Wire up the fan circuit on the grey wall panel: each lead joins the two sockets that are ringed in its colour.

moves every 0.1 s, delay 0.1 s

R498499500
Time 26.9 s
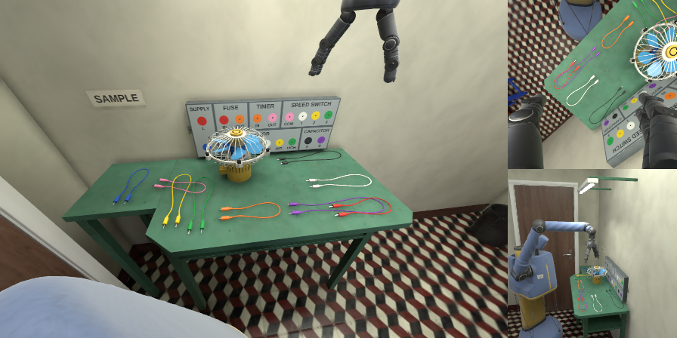C536 R563514375500600499422500563152t500408677i515590678m485590678e576434259 E540536

hold
hold
R499499499
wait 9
Re505498503
hold
R499500500e508496504
Re508496504
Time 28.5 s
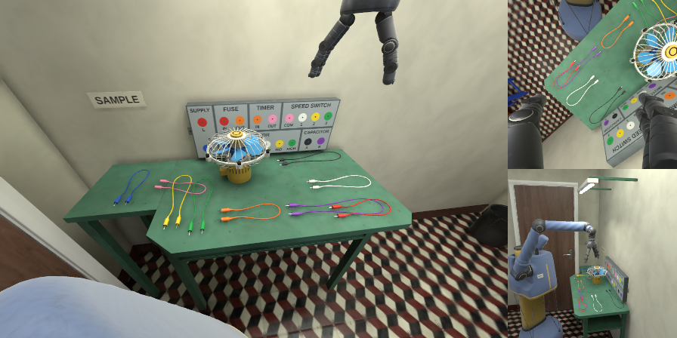C536 R563516375500600499422500563152t500408677i515590678m485590678e578435259 E540536

Re509494504
Re509495504
Re510494504
Re511493505
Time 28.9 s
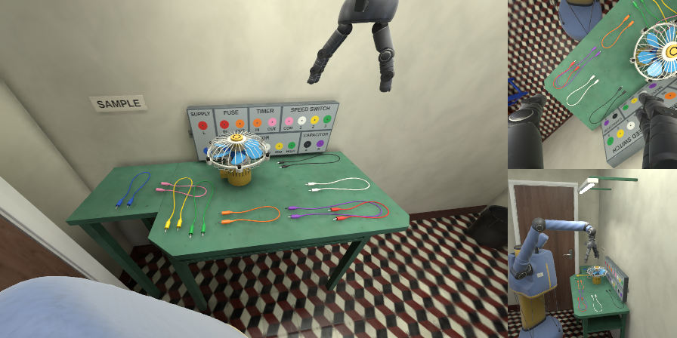C536 R563519375500600499422500563152t500408677i515590678m485590678e581436260 E540536

Re512493505
Re512492505
Re512492505
Re513491506
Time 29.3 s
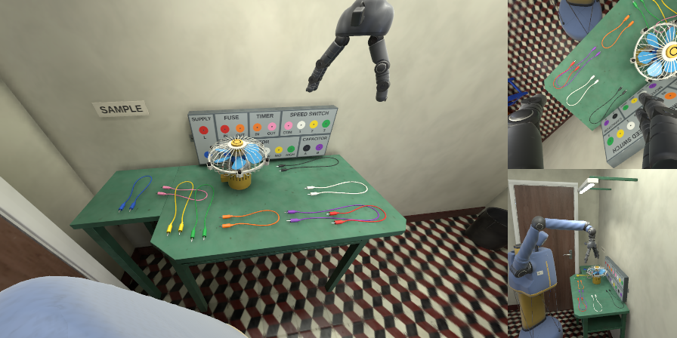C536 R563525375500600499422500563152t500408677i515590678m485590678e585439261 E540536

Re513491507
Re513490507
Re513490507
R498500500e514489507
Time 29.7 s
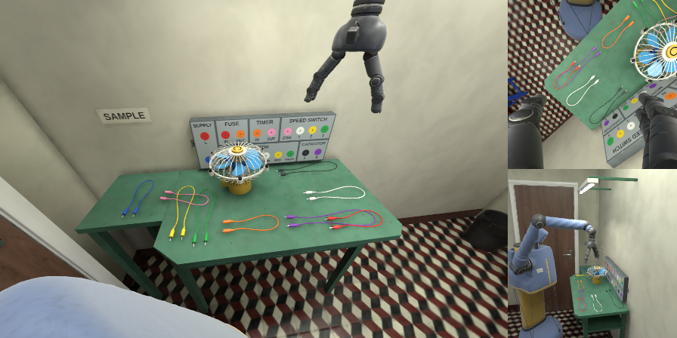C536 R563534375500600499422500563152t500408677i515590678m485590678e592441263 E540536

Re513489507
Re513489508
Re513489508
Re513489508
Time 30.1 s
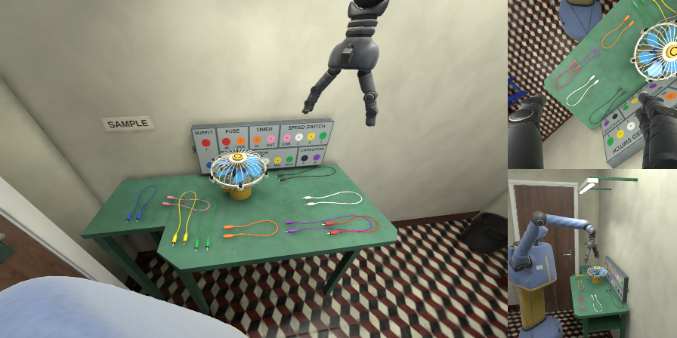C536 R563542375500600499422500563152t500408677i515590678m485590678e595445265 E540536

Re512490508
Re511490508
Re510490508
Re510490509
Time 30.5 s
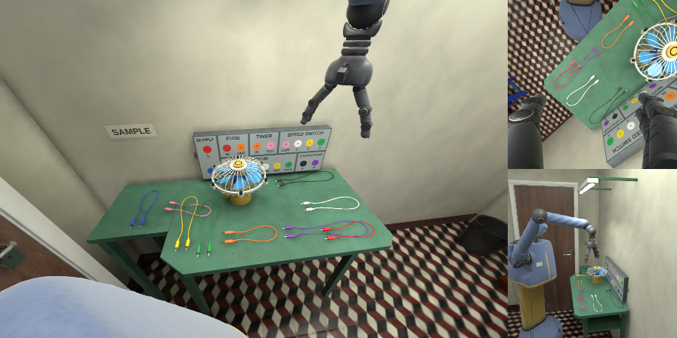C536 R563552375500600499422500563152t500408677i515590678m485590678e601448268 E540536

Re510490509
Re509490509
Re509490509
Re509490509
